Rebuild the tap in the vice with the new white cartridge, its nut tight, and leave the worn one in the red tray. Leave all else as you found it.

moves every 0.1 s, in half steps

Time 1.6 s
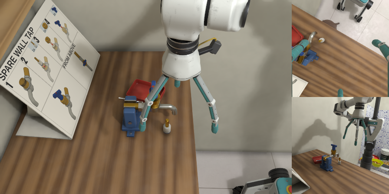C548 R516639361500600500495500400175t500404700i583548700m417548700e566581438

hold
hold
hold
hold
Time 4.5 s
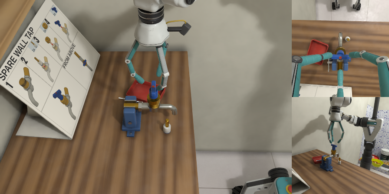C548 R501646396501600500449500414050t500469700i528516699m472516699e570585456

Ri501501500
hold
R503504499
R503518499500502500500
R503534499
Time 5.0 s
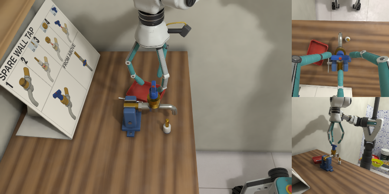C548 R501648396501600499448500414052t500467700i528516699m472516700e570586456

R503546499
R503550499t500505500i496498500m504497500
R503546497e500520506
R503534497t500505500i496497500m504497500
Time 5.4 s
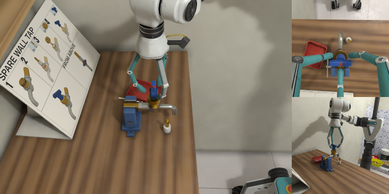C548 R501657396501600500448500415043t500472700i525515699m476514700e570590458

R501518496t500504500i496497500m504498500
Rt500504499i496497499m505497499
Rt500501500i499500500m501500500
Rt500505500i496498500m504498500
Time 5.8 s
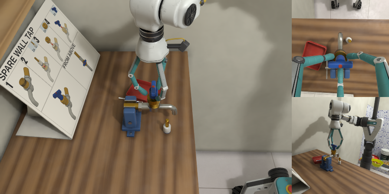C548 R501659396501600499448500415035t500476699i521512699m479512699e570591458

hold
Rt500505500m504498500
Rt500505500i496498500m504498500
Rt500505500m504498500
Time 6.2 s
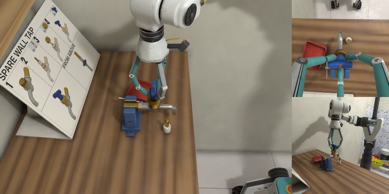C548 R501659396501600499448500415025t500482699i517510699m483510699e570591458

Rt500505500i496498500m504497500
Rt500499500i496498500m500499500
Rt500502499i500499500m502498499
Rt500506498i495497498m507496497
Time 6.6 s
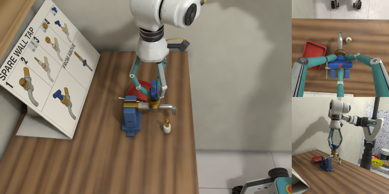C548 R501658396501600499448500415023t500482700i515509700m484509700e570591458

Rt500509497i493496497m510495496
hold
Rm509494497
Rt500507498i493495497
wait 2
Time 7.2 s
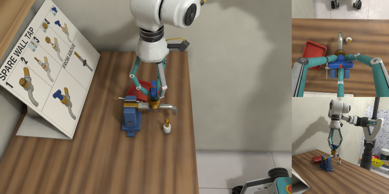C548 R501659396501600499448500415020t500484699i515508699m485509699e570591458

R503480497
R503462497
R502446494
R499444487
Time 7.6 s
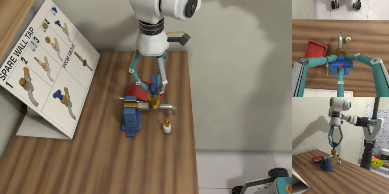C548 R501654396500600499448500415020t500484699i515508699m485509699e570589457

R487454461
R474470434
R465496409e470496402
R460518399
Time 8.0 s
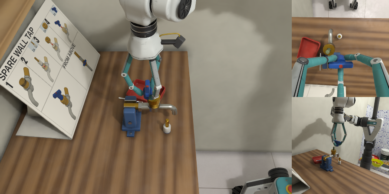C548 R496649384501600499448500415020t500484699i515508699m485509699e567586446

R461546401
R466568411
R474590430i492496497m508494497
R480604447
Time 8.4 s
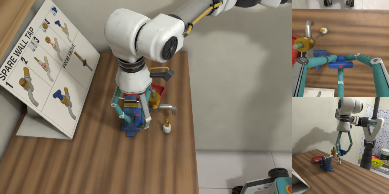C548 R490662369501600500448501415020t500484699i515509699m485509699e562592428

R488612465e489562461
R492614476e494558472
R497602486
R499586491
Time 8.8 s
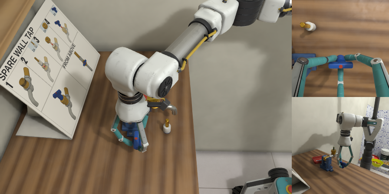C548 R488681365501600500448500415020t500484699i514509699m485509699e561602423

R501564496
R503546497
R503530499
R503524499
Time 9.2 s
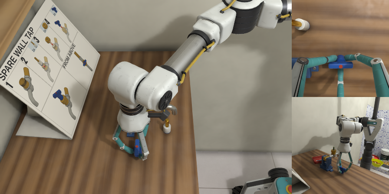C548 R488690365501600499448500415020t500484699i514509699m485509699e561608422

R503514499
hold
hold
hold
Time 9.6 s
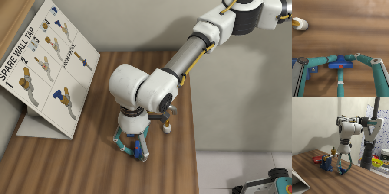C548 R488691365501600499448500415020t500484699i514509699m485509699e561609422

hold
Rt500505499i494496498m506495498
R503496499t500502500i498499500m502498500
Rt500499500i501500500m499500500
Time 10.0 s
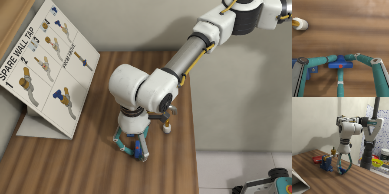C548 R488691365501600499448500415022t500484699i515509699m485509700e561609422

Rt500499500i501501500m499501500
Rt500498500i502501500m498501500
Rt500498500i502501500m498501500
Rt500494500i505503500m495503500
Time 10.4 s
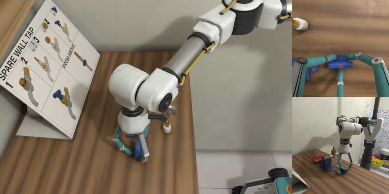C548 R488691365501600499448500415026t500481699i517510699m483510700e561609422

R501494498t500488500i510506500m491505500
R501478498t500487500i511506500m490505500
R503458497m493504500
R503438497502502501500e501466496
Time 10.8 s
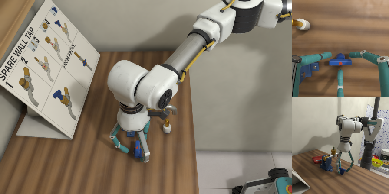C548 R488688365501600499448500415051t500468700i528516699m472516700e561608422

R503426499502508501500e503460497
R503424499500520500500e501460496
R504426501500532500500e503464499
R507428505500542500500e503464503
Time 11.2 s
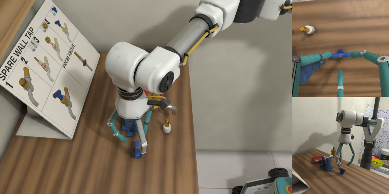C548 R488674366500600500437500422053t500467700i529517699m471517700e561600423

R507428509500544500500
R510428513500544500500
R512432520500544500500
R514434525500546500500
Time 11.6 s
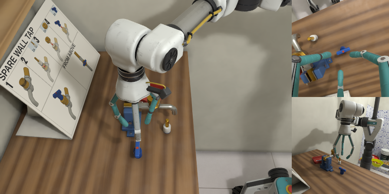C548 R489663368500600500420500440053t500467700i529517699m471517700e562594426

R515438532500544500500
R519444540500544500500
R523452546501544498500e514470546
R525460551501544498500e514474551
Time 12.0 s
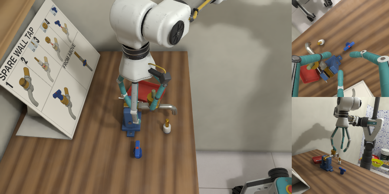C548 R492653376500600500405500468053t500467700i529517699m471517700e564588434

R528468556500544500500e514478557
R529478558500544500500e516486562
R530488561500544500500e519490566
R530494561501544498500
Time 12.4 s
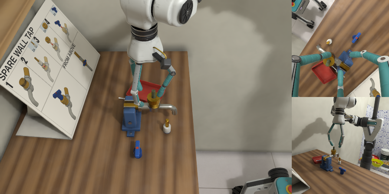C548 R497649387499600500400499495053t500467700i529517699m471517700e567584446

R531500559501544498500
R525516551501540498500
R518532537500534500500
R510550519500520500500
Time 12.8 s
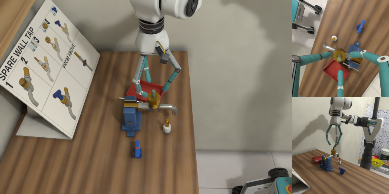C548 R501653396500600500402500518053t500467700i529517699m471517700e570585456

R506560507
R503558499500502500500e496526505
R503548499
R503528497
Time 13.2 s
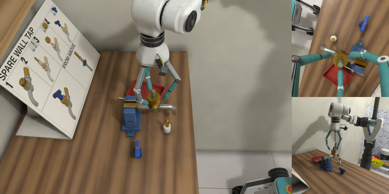C548 R501663396500600500402500520053t500467700i529517699m471517700e570589458

hold
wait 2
Rt500503500i498499500m503498500
R501496498t500505500i496498500m504497500
Rt500505500m504497500
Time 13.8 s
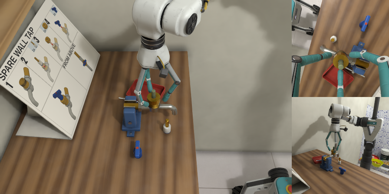C548 R501664396500600500402500520048t500470699i527516699m474515700e570590458

R501498498t500505500i496498500m505497500
Rt500505500i496498500m505497500
Rt500505500i497498500m505497500
Rt500505500i497498501m501500500
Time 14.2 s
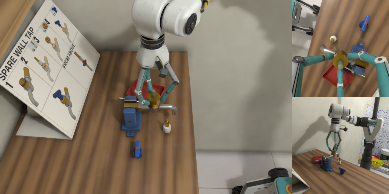C548 R501664396500600500402500520037t500476700i522513699m478512700e570590458

Rt500499500i497498501
Rt500499500i500499500
Rt500511497i488493496m515491496
Rt500521494i478487491m525486491
Rt500519494i479488492m523487491
Rt500520494i476486491m526486490
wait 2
R501498496500490500500t500519494
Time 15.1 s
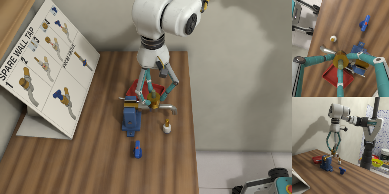C548 R501664396500600500402500520033t500478699i521512699m480512699e570590458

R503498497500478500500
R503496499500454500500
R501496498500430500500
R501496498500402500500e498510499
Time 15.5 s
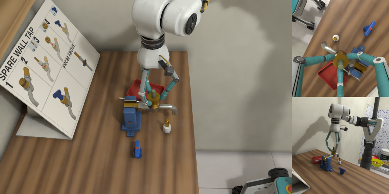C548 R501664396500600500400500496033t500478699i521512699m480512699e570591458

R501496496500382500500
R501496496500370500500t500522493i473484489m529485488
R503496497500364500500t500525491i470482487m533483486e498510499
R503496497500364500500t500527490i466481485m536481484
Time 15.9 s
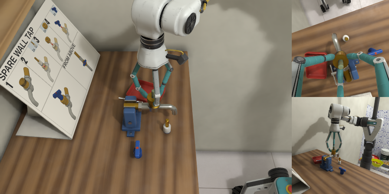C548 R501664396500600499430500428033t500478699i521512699m480512699e570593458

R503496497500364500500
R502496494500364500500e497512497
R502496494500364500500i467480485
R504496495502364501500
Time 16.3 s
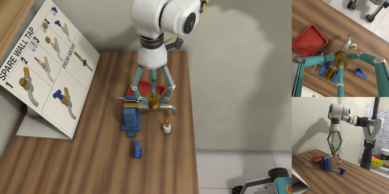C548 R501664397500600499496499400033t500478698i520512699m480512699e570594458

R504496495502364501500e500508500
R504496495500364500500
R504496495500364500500
R506496496500364500500m537482484e498510499
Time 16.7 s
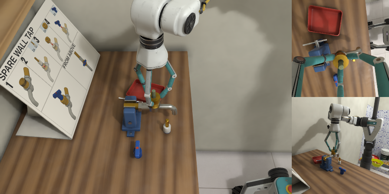C548 R501664396500600500572500430033t500478699i520512699m480512699e569596458

R506496496502364501500
R505496498502364501500
R505496498502366501500t500520494i474486490m528486489e500506500
R505496498500380500500t500507498i491495497m510495497
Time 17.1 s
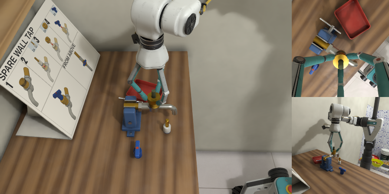C548 R501664396500600500599500517033t500478699i521512699m480512699e569597458

R505496498500402500500t500499500i500501500m499500500
R504498500500438500500t500499500i501500500
R504498500500470500500t500499500i501501500m498501500
Rt500499500i502501500m499502500
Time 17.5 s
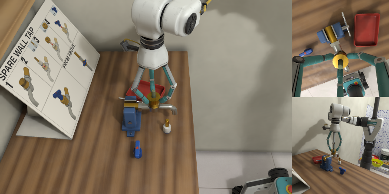C548 R501664396500600500581500558038t500475699i522513699m478512700e569598458

Rt500496500i504502500m496503500
Rt500495500
hold
R501496498500514500500
